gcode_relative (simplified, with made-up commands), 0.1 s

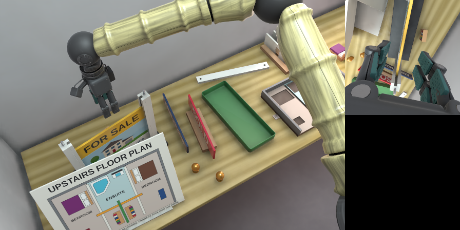R 822 -288 352, 0 -1 -100, 86 -50 0, 56. Base. Camera 310 143 1144, 31 -49 -81, -89 -46 -6

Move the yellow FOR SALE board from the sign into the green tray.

G91 G1 X2.1 Y4.3 Z-9.6 A0.1 B0.0 C1.0 S56.1
